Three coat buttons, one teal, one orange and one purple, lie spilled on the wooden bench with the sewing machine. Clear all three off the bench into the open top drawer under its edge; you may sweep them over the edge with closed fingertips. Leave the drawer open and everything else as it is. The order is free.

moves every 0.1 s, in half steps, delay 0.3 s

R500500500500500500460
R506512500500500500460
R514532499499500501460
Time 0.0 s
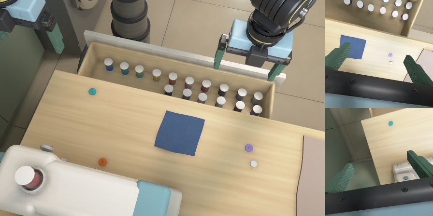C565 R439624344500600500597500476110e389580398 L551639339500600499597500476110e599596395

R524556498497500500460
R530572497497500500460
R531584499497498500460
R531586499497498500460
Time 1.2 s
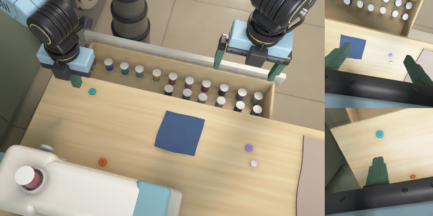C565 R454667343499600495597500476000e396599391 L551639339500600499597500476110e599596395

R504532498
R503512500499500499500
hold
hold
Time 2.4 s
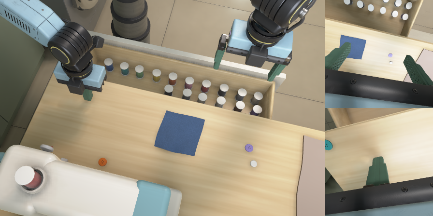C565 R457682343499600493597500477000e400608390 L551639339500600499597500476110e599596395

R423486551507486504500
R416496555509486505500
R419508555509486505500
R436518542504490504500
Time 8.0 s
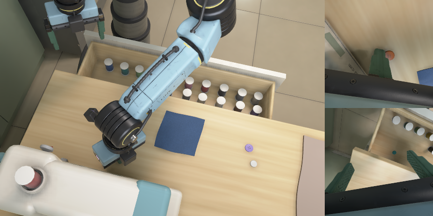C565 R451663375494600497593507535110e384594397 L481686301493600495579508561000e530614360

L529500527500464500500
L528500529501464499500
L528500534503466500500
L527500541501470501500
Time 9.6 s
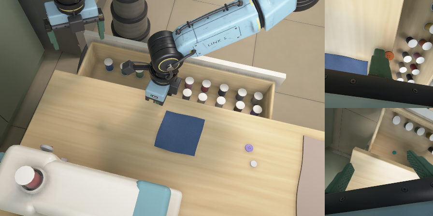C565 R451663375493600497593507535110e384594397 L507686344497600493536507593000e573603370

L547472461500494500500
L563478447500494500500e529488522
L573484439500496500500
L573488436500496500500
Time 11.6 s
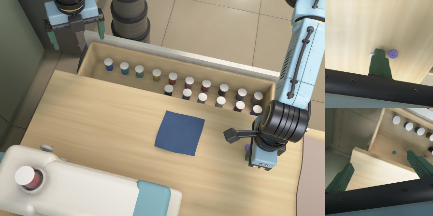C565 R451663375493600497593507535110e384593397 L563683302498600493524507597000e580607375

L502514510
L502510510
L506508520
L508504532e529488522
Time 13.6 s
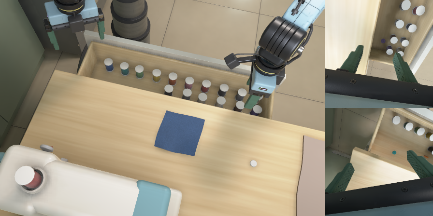C565 R451663375493600497593507535110e384594397 L564670342499600492524508597069e607605406

L500500500
hold
hold
hold
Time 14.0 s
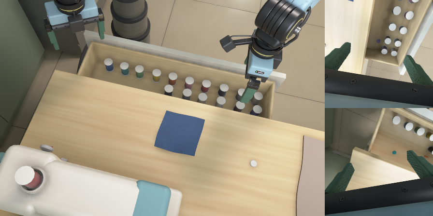C565 R451663375493600497593507535110e384594397 L561664346499600493523507597110e608605409

hold
hold
hold
hold
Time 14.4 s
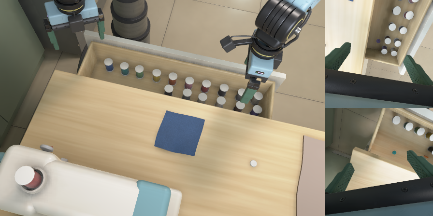C565 R451663375493600497593507535110e384594397 L561664346498600493523507597110e608605409

hold
hold
hold
hold
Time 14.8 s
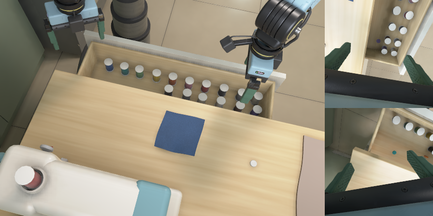C565 R451663375493600497593507535110e384594397 L561664346498600493524507597110e608605409

hold
hold
hold
hold
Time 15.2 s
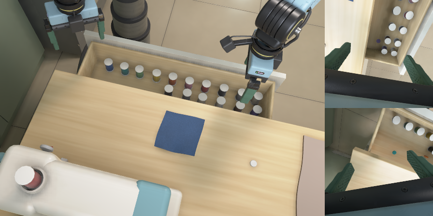C565 R451663375493600497593507535110e384594397 L561664346498600493524507597110e608605409

done
